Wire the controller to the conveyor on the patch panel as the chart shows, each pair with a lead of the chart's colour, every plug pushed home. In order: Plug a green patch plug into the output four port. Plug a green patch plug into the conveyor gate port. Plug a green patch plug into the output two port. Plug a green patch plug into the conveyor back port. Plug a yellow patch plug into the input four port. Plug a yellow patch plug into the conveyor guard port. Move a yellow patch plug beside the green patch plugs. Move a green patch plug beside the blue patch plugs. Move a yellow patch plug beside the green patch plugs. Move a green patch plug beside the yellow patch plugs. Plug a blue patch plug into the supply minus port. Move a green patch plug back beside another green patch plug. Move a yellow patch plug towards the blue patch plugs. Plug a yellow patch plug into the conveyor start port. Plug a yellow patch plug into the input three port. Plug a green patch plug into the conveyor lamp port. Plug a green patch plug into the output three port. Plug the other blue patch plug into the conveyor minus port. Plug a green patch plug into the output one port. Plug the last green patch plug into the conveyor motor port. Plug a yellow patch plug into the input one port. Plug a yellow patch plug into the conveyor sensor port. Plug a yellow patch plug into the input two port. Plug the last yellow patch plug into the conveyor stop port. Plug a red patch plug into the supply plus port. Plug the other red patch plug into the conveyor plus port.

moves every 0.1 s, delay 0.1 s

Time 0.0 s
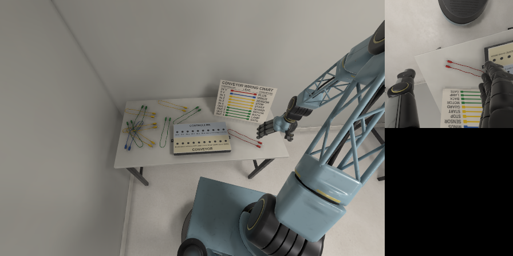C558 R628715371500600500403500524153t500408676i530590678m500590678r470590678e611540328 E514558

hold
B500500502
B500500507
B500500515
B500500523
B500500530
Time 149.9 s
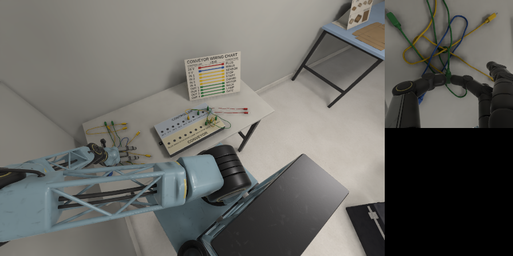C558 R393733342510595530596484521006t500483658i530594676m500513660r470594677e415578254 E463558

R485503494494527499500
R484505495494527500500
R484507495495526501500
R486507498497522501500
R489507499498516500500
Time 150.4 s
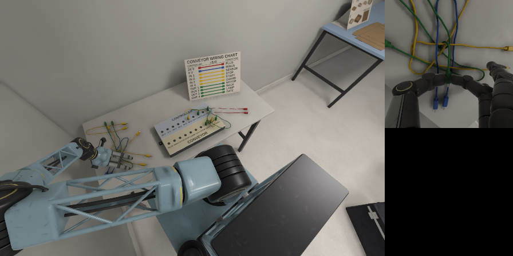C558 R385736338520597514596483476006t500483658i530594676m500513660r470594677e411589254 E463558

R494504500499509500500
R498502501
Rt500514492m500478486
Rt500510494i500498501m500483490r500498501
R500500500t500507496i500497502m500489494r500497501
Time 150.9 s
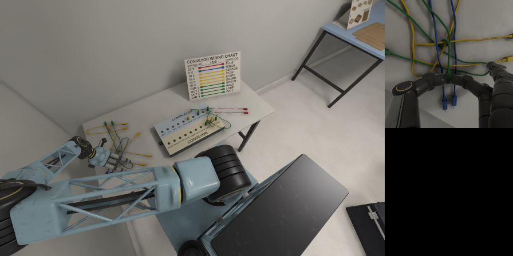C558 R383737339521597512594483469007t500483658i530594676m500513660r470594677e410592255 E463558

Ri500498501r500499500
Ri500501500
Rm500488494r500502499
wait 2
Rt500506497m500490495
Rt500502499m500496498
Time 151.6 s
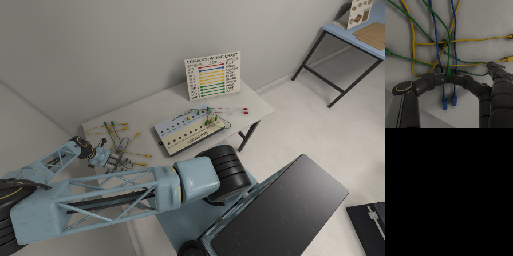C558 R383737339521597512594483469007t500483658i530594677m500513660r470593677e410592255 E463558

Rt500499500m500499500r500499500
Rm500501500
Rt500499500
Rm500501499r500501500
Rt500497500i500509496m500505500r500510496
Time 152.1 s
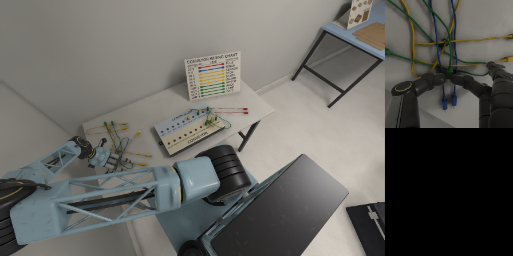C558 R383737339521597512594483469010t500481658i530594677m500514661r470593677e410592255 E463558

Rt500493500i500517491m500508500r500520490
Rt500494500i500523486m500507500r500523487
Ri500520486r500519487
Ri500514490r500511491
Ri500508493
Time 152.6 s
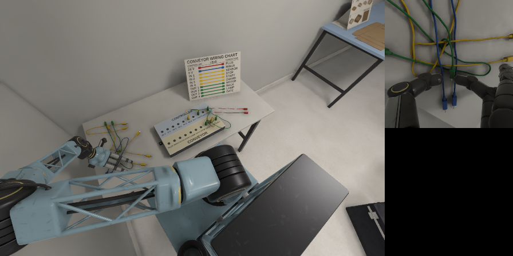C558 R383737339521597512594483469023t500475658i530620661m500522660r470617664e410592255 E463558

Ri500505496r500503497
Rr500505496
Rt500501500
Rr500505496
Rr500505496
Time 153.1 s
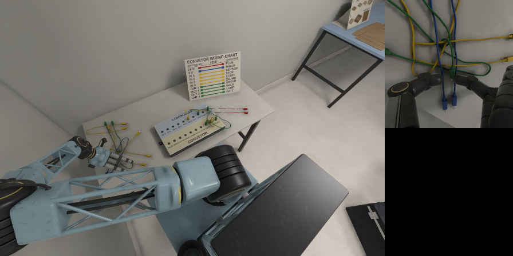C558 R383737339521597512594483469024t500475658i530625657m500522660r470620661e410592255 E463558

R500497500r500505495
R500493500r500504496
R500484500r500504496e504491495
R501475501500499500500e506486493
R499469506501493500500
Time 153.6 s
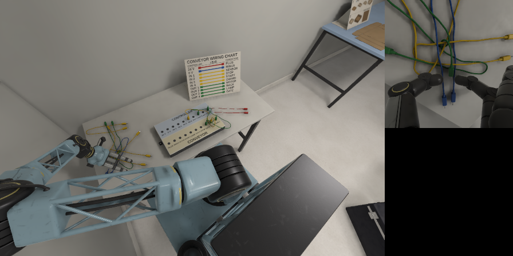C558 R383731339521597512594483470023t500476658i530625657m500522660r470621661e412588254 E463558

R497469514502485499500
R496476519502478499500
R496483521503475499500
R496488523504474500500
R495491523504474500500
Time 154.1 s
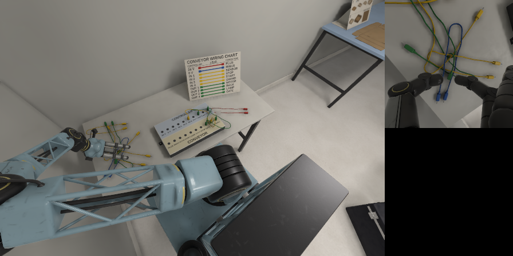C558 R381719348515596523598483506023t500476658i530625657m500522660r470621660e415578256 E463558

R496493523503474500500
R496494523503474501500
R496494523503474502500
R495495523503474502500
R496496523503474502500
